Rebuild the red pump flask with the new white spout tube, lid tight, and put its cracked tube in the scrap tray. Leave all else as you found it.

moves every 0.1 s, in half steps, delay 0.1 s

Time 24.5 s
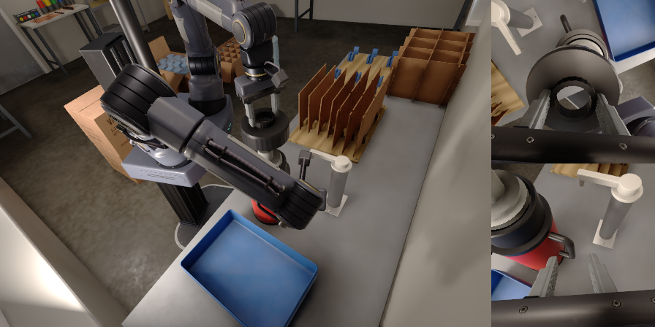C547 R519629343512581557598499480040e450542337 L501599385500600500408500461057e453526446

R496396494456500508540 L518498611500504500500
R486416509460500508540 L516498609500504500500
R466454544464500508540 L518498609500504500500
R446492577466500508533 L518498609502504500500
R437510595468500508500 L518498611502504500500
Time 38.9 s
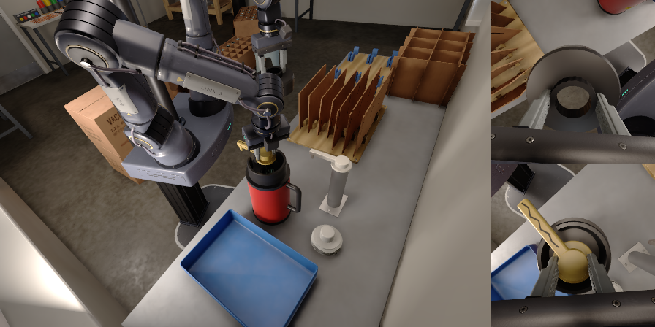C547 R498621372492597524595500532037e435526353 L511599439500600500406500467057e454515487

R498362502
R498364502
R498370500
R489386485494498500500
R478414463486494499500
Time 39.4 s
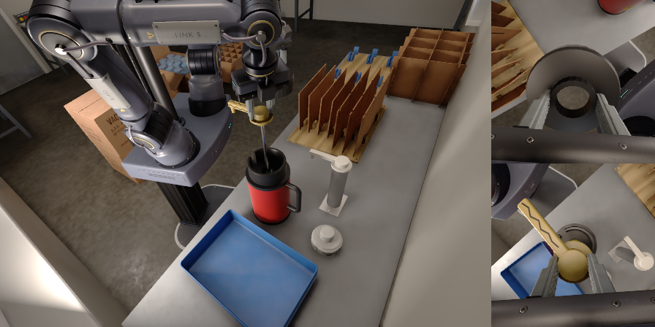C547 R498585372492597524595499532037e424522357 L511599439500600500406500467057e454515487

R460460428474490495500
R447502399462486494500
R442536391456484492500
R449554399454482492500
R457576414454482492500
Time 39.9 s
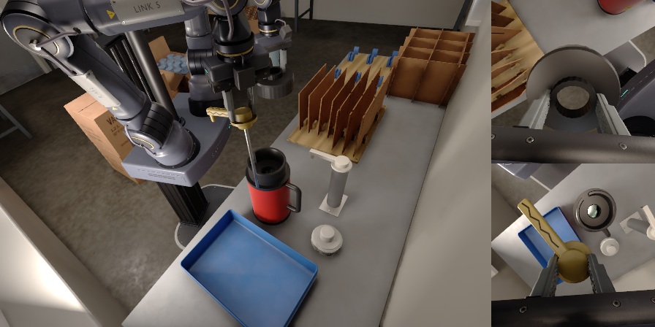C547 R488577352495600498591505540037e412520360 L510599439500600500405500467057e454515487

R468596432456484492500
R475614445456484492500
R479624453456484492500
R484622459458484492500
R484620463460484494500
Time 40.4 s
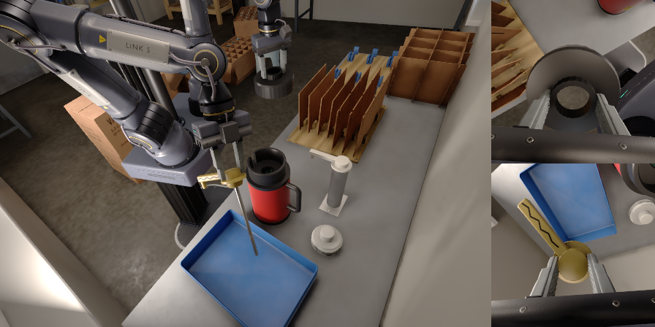C547 R479607332506589455585520549037e406520363 L511599439500600500406500467057e454515486

R484614467462486494500
R487606473466486494500
R487600475468486494500
R487600475470486494500
R489598477470486494500
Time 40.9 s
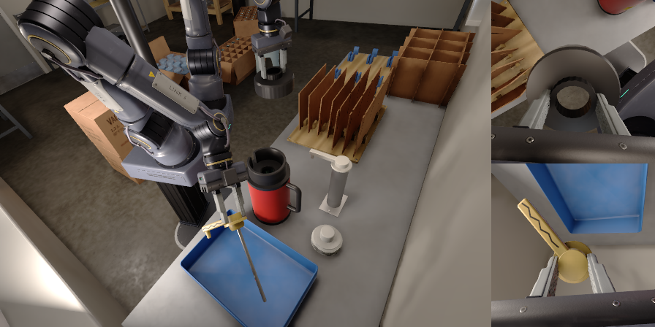C547 R475635323517568429579533551037e436528349 L511599439500600500405500467057e454515487

R487600479474490493500
R485612483478490493500
R481620487486494497500e612678430
R479624491494496498500
R480610495
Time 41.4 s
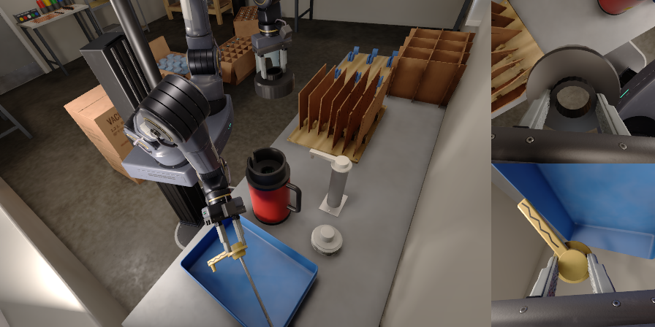C547 R472665317525553419577540550037e468568330 L511599439500600500406500467057e454515487

R486586499
R492558500
R496532502500500500519
R498514502
R500508502
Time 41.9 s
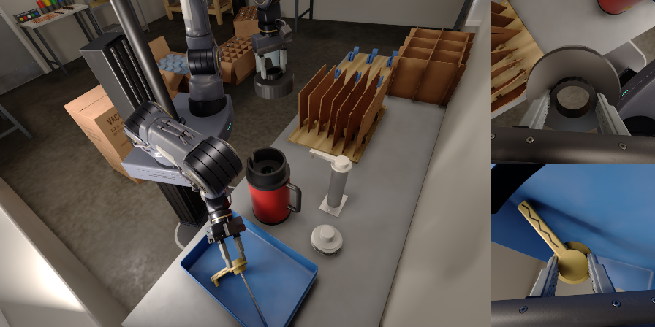C547 R469682317526552419577540550037e473585328 L511599439500600500405500467057e454515487

hold
hold
hold
hold
hold
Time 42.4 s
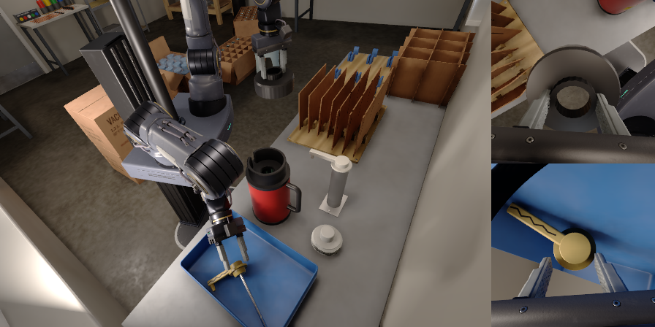C547 R470683317526553419577540550056e473585328 L511599439500600500406500467057e454515487

R498496502
R498482502
R498462504
R498438506e482436505
R500418506500502500506e471408512
R508400502506506500500e447366525
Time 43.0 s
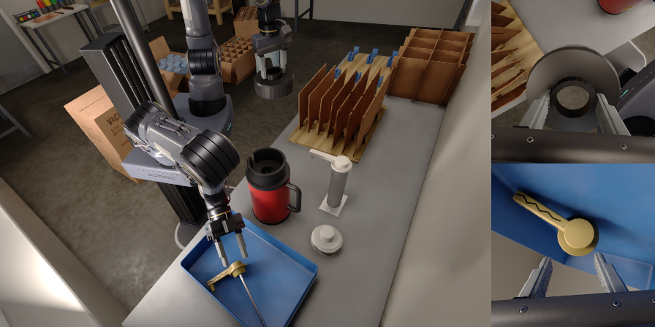C547 R469675317526553419577539551056e472578329 L511599439500600500406500467057e454515487

R518394503514514497500e420338540
R523410513530530494500
R527428525544542492500
R534436534551548487500
R534442536551546487500
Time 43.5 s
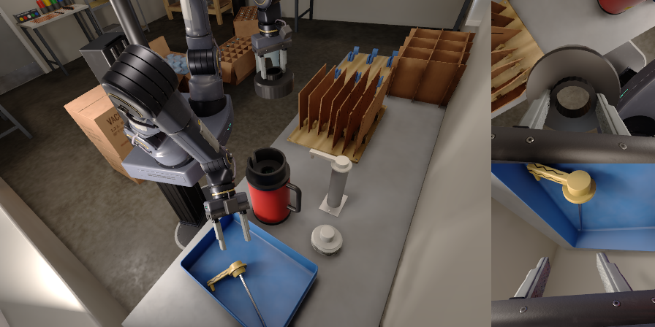C547 R474652320512568427587527540062e449539340 L511599439500600500405500467057e454516487

R534444536551546487500e417456526
R536442540553550487500e435474513
R538442544555554489500
R549442549553556487500
R561446555549562487500
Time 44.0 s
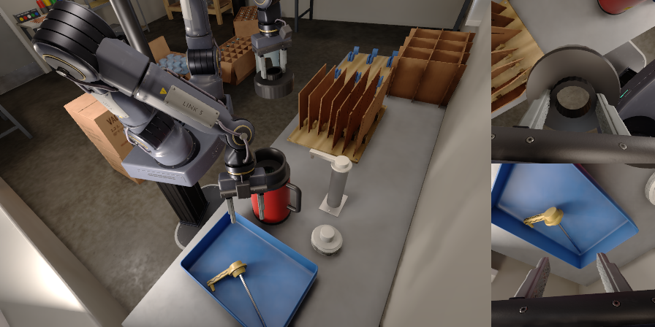C547 R485636330498594465600504505062e429527348 L511599439500600500405500467057e454515487

R571456560541566488500
R583472564532566490500
R591484563520568493500
R602496567510570495500
R606504568502570498500
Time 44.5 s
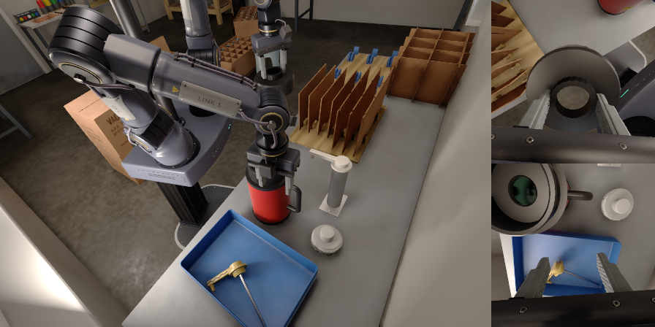C547 R508626346499600500582500442062e442531346 L511599439500600500406500467057e454515487

R606508566500570498500
R606508564500568498500
R604508565500568500500
R601506563500566500500
R591506557498562498500
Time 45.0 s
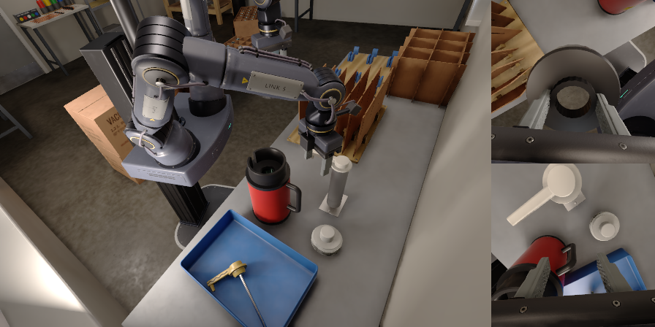C547 R538628364499600500531501405062e468541356 L511599439500600500405500467057e454515487

R577504546498552498500
R556502535500538498500
R533502522500524498500
R515500511
hold
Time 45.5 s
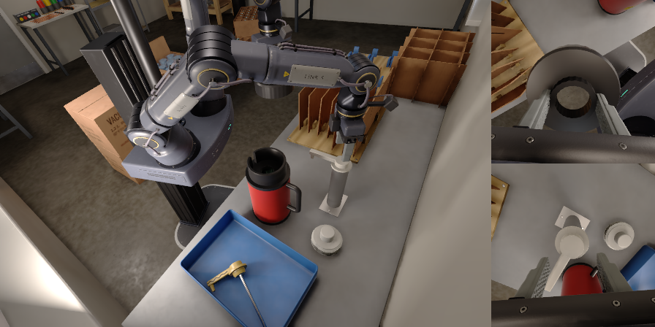C547 R554629374500600500495500400062e479548365 L511599439500600500405500467057e454515487

hold
hold
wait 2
R498498498
hold
hold
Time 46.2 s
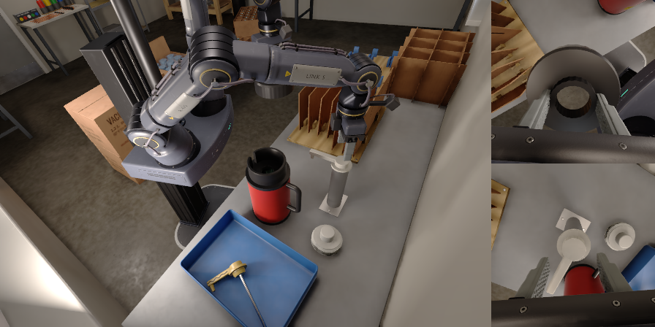C547 R554629373500600500495500400062e479548365 L511599439500600500406500467057e454515487

hold
R498510500
R498524502
R500536502
R500540502
R498538500
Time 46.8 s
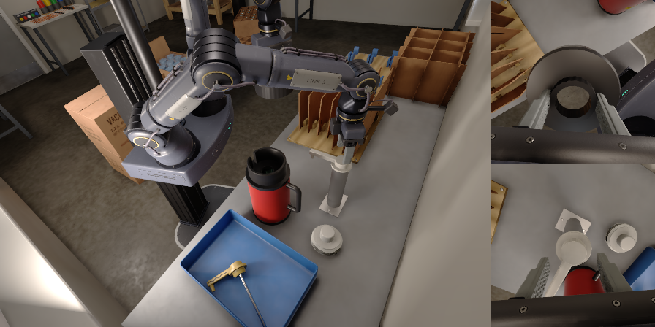C547 R554635373500600500495500400062e481550364 L511599439500600500406500467057e454515487

R498534500
R498524500
R498516502
hold
hold
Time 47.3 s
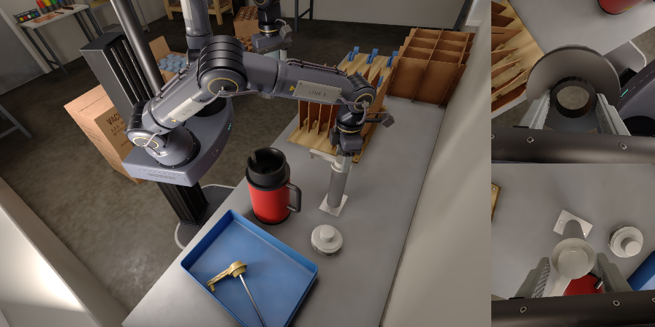C547 R554642373500600500495500400062e483553364 L511599439500600500406500467057e454515487

hold
R498498500502500500460
R498500500502500500460
R498500500500500500460
hold
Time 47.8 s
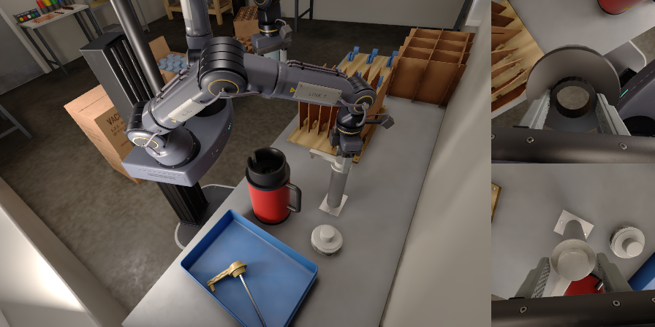C547 R554643373500600500495500400062e483553364 L511599439500600500406500467057e454515487

R498498502500500500460
R498498500500502500460
R498498500500500500490
R498498500500500500490
R498498502500500500490
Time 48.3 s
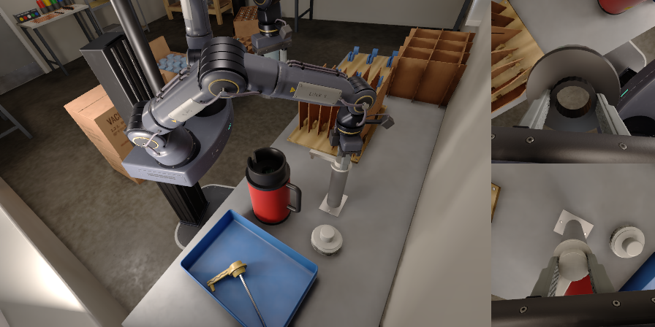C547 R554643373500600500495500400036e483553364 L511599439500600500406500467057e454515487

R498498500500500500490
hold
R498498500
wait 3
R498486502
R498468500
R498440500
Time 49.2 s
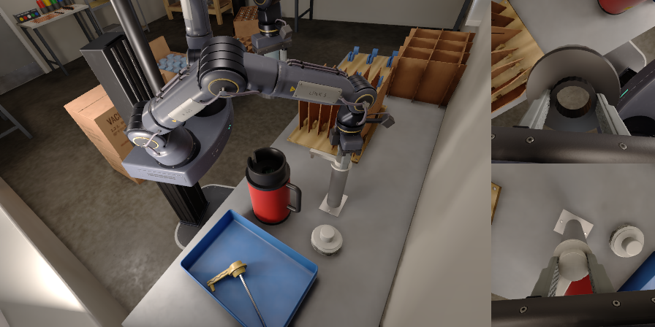C547 R554640373500600500495500400036e482552364 L511599439500600500406500467057e454515487

R496414502
R498392502e478472503
R498380500e480476505
R498378498e485480511
R498376500e491484517
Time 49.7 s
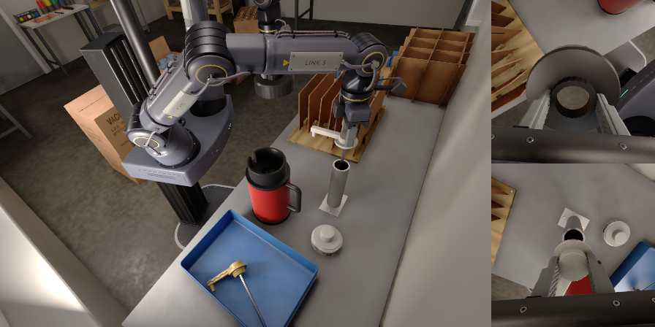C547 R554612373500600500495500400036e476544366 L511599439500600500406500467057e454515487

R496380502
R492382502
R472394499
R448408499
R420428498
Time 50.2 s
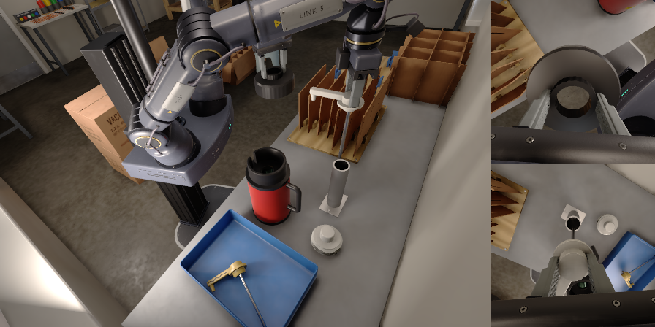C547 R549583373500600500495500400036e471538369 L511599439500600500405500467057e454515487

R400446497
R386466496500502500500
R382486496
R378496496
R382500496500502502500
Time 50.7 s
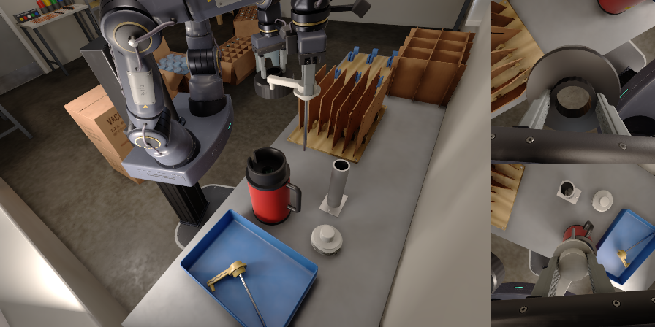C547 R523575372501600500494500400036e448525364 L510599439500600500405500467057e454515487

R392502498
R414500499
R438500499
R458500500
R476500501500502500500
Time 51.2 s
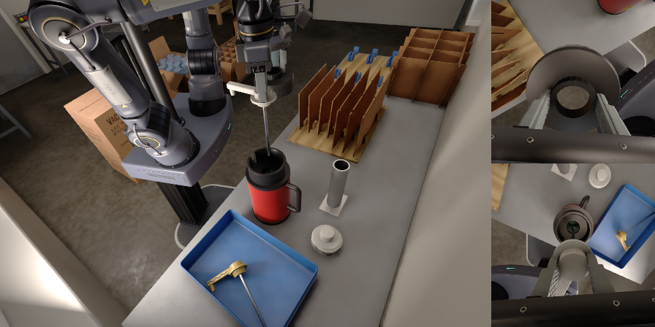C547 R499576372500600500493500400036e422520361 L511599439500600500405500467057e454515486

hold
R498498502500500500500
hold
R498502502
R498518502
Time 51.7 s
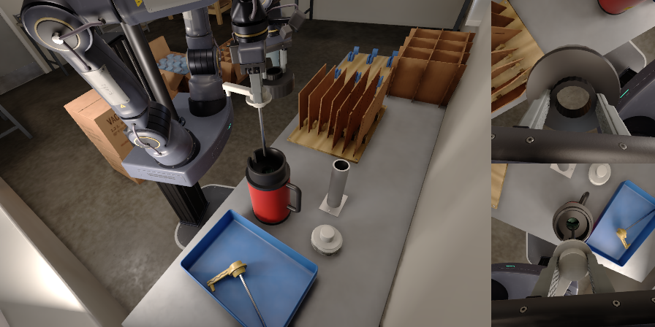C547 R498576372500600500492500400036e421520361 L511599439500600500406500467057e454515487

R498542500
R498572500
R498594500
R498608500
R498612502
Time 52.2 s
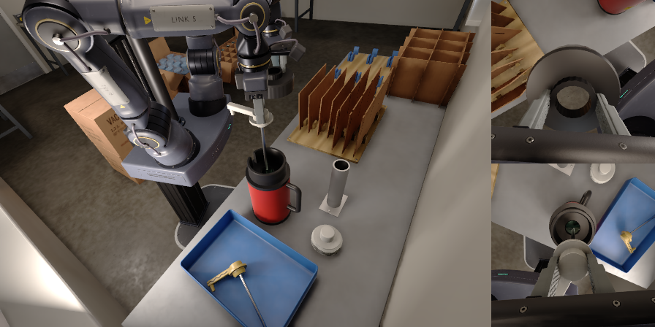C547 R498593372500600500492500400036e422520361 L511599439500600500405500467057e454515487

R498612502
R498608500
R498602500
R496596502
R496576502
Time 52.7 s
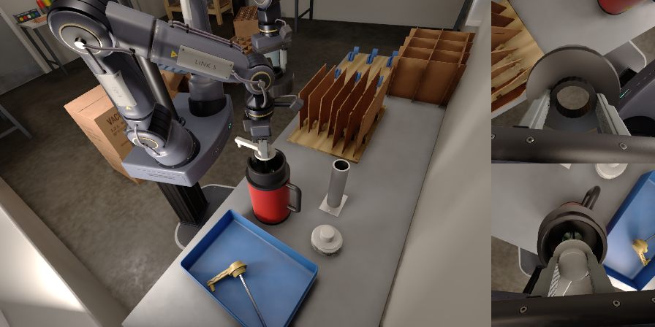C547 R498623372500600500492500400036e432522359 L511599439500600500406500467057e454515487

R498558502
R498544500
R498542500
R498534500
R498520500500500500516
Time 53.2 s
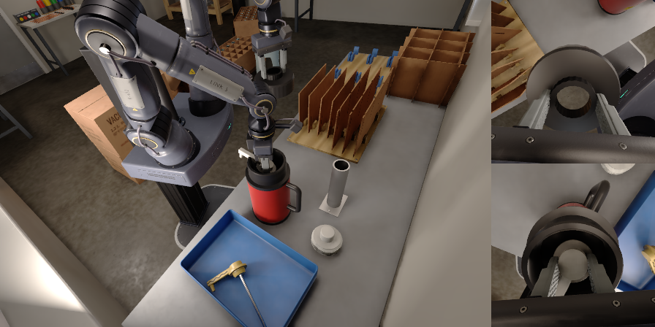C547 R499638372500600500492500400036e443525358 L511599439500600500406500467057e454515487

R496510500
hold
hold
hold
R498500500
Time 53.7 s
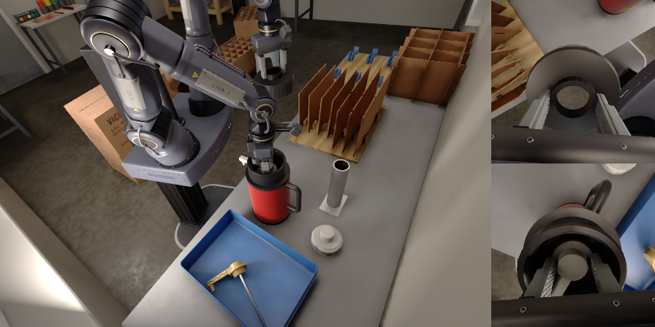C547 R498640372500600500492500400052e444526358 L511599439500600500405500467057e454515487

hold
hold
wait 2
R498498504
hold
hold
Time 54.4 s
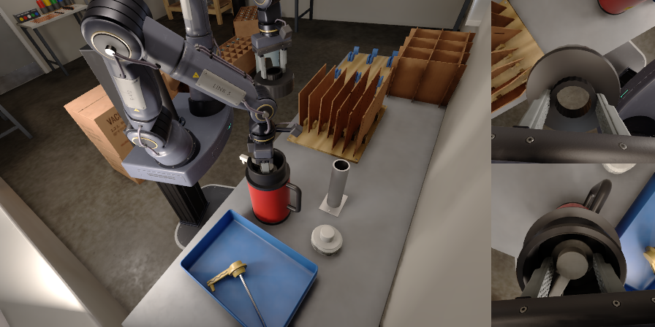C547 R498640372500600500492500400052e444526358 L511599439500600500405500467057e454515487

hold
R498478500
R498456500
R498434502
R502422498498498500500
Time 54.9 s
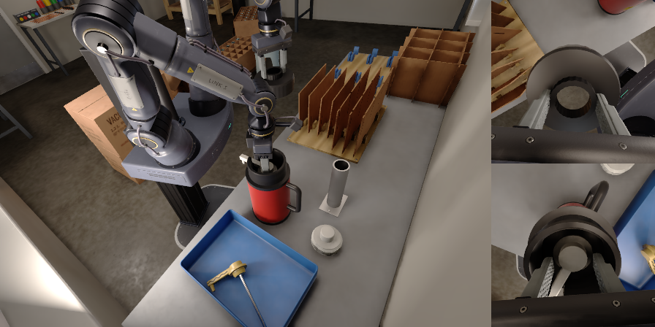C547 R498634372500600500492500400052e441525358 L511599439500600500406500467057e454515487

R519430483498486500500
R542450466500472500540
R569474442500454500540
R586492427500442500540
R594500419500436500540
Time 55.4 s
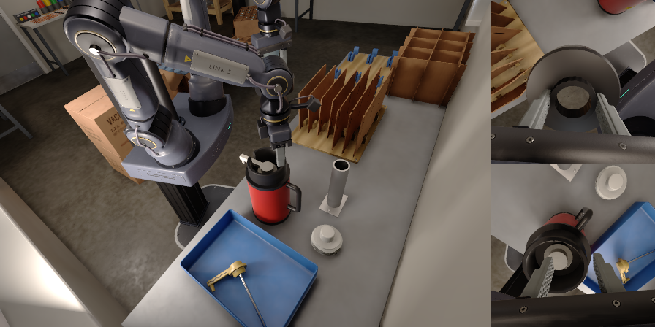C547 R512620360500600500523500403052e442526356 L511599439500600500406500467057e454515487

R596502419500434500540e574552460
R588510423500436500540
R580520430500442498530
R563542447498452498500
R548566459498458498500
